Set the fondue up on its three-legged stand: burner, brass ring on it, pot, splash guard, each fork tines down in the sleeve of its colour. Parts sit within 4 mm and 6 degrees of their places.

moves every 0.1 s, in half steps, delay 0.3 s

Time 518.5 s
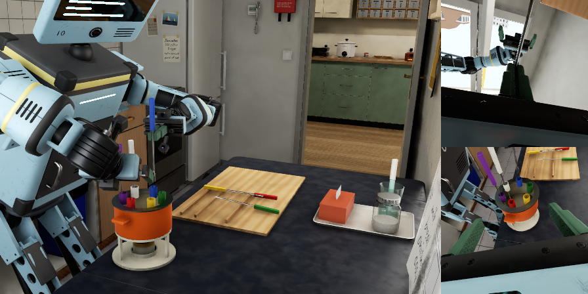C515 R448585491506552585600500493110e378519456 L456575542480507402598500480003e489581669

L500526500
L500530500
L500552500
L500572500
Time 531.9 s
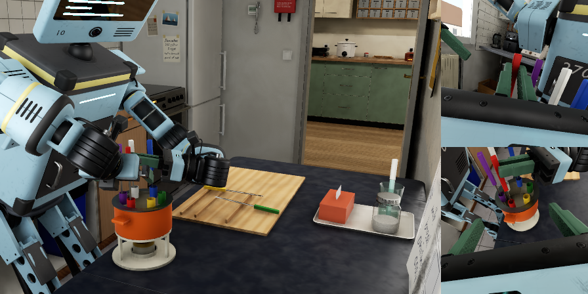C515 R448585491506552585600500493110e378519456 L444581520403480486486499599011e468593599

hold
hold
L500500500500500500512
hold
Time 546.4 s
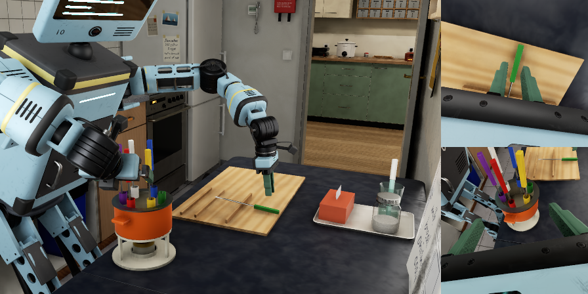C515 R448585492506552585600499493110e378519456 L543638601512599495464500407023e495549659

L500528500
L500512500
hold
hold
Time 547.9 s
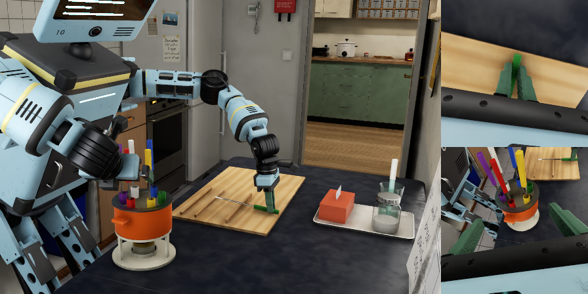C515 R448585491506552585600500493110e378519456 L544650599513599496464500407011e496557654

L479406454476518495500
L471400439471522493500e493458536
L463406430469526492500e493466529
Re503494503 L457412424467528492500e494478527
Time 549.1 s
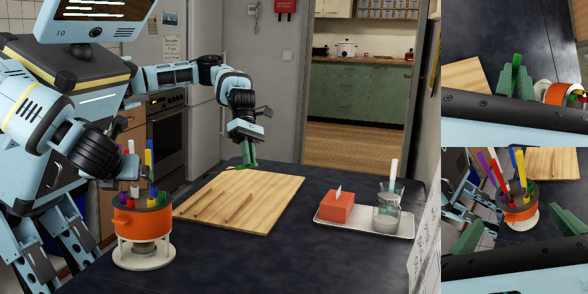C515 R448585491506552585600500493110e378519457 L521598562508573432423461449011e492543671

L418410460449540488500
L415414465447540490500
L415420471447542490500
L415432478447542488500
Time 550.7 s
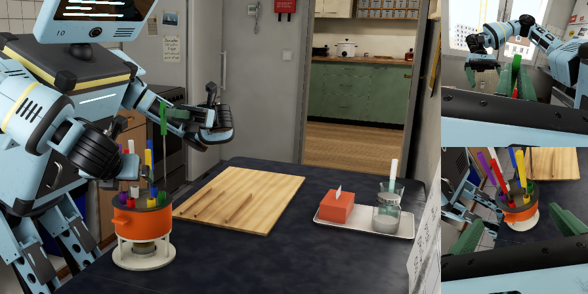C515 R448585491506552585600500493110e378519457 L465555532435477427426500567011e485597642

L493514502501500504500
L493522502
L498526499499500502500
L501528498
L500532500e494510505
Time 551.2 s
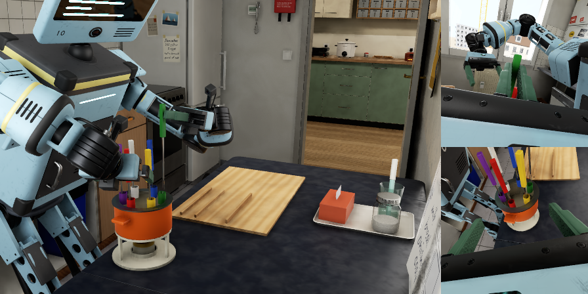C515 R448585491506552585600500493110e378519456 L464557532435477427425499567011e484598642

L500552500
L500572500
L500580500
L498574499
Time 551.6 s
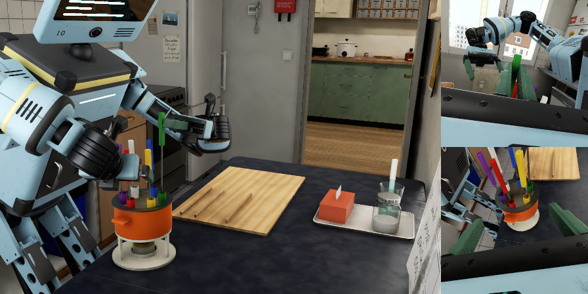C515 R448585491506552585600500493110e378519457 L463563532436476427425499567011e482602643

L500546500
hold
hold
hold
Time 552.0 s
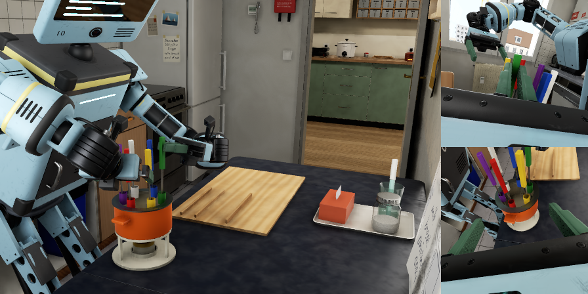C515 R448585491506552585600500493110e378519457 L463580532436475427425498567011e476609644

L500502500
L502504501
L502506501
L500504500
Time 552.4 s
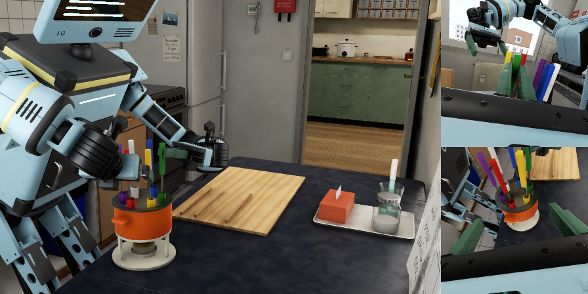C515 R448585491506552585600500493110e378519457 L463582532436476427425498567011e475610644

L500502500
L500502500
hold
hold
L500502500500500500512
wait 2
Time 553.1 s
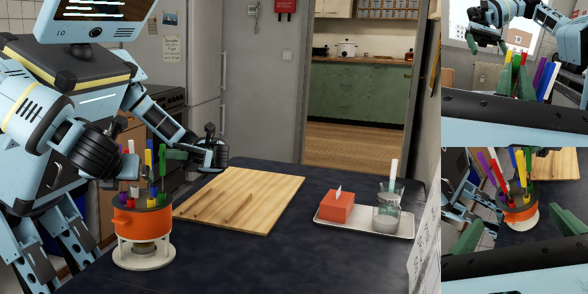C515 R448585491506552585600500493110e378519457 L464582532436476427425499567011e475610644

hold
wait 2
L516494517
L534488538
L552480556
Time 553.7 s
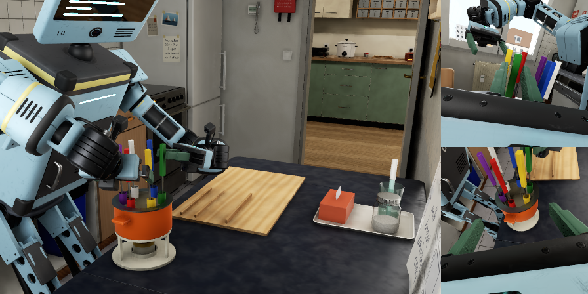C515 R448585491506552585600500493110e378519457 L464583532436476427425499567023e475610644

L561476567
L565474573
L565476575
L567476575e515468545
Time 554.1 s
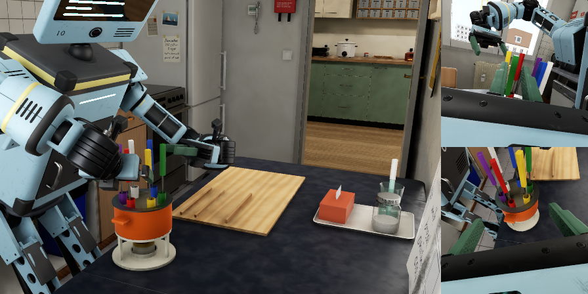C515 R448585491506552585600500493110e378519457 L470580540436476427425499566023e477609650

L567476573e517466541
L564474570e513472533
L559478565
L545480550
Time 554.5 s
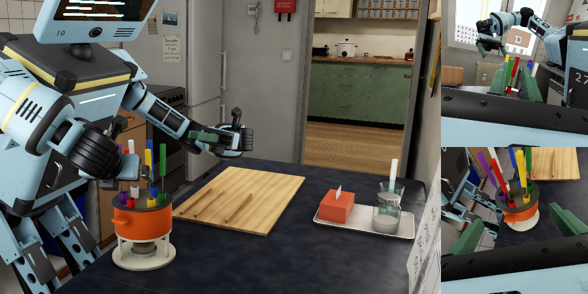C515 R448585491506552585600500493110e378519456 L485575556436476427425498566023e480603660

L528490532
L512494514
L503498503
L500500500
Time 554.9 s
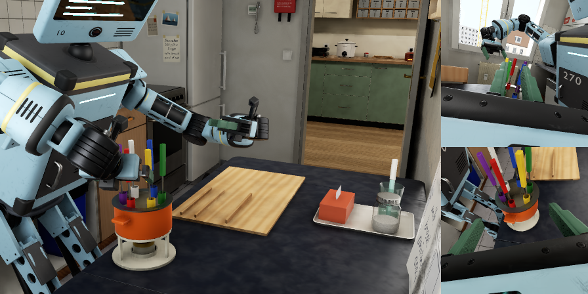C515 R448585491507552585600500493110e378519457 L497570570436476427425499567023e482598667

hold
hold
hold
hold
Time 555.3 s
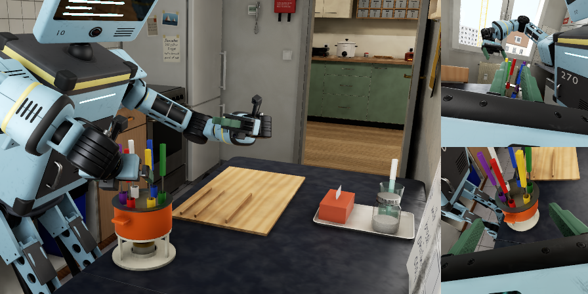C515 R448585491506552585600500493110e378519457 L499569572436476427425499567023e482597667

hold
hold
hold
hold
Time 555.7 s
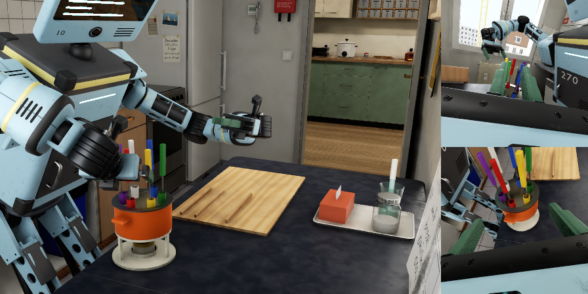C515 R448585491506552585600500493110e378519457 L499569572436476427425499567023e482597667

hold
hold
hold
hold
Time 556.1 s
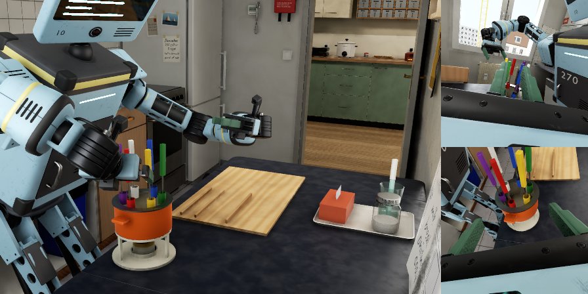C515 R448585491506552585600500493110e378519457 L499569572436476427425499567023e482597667

done
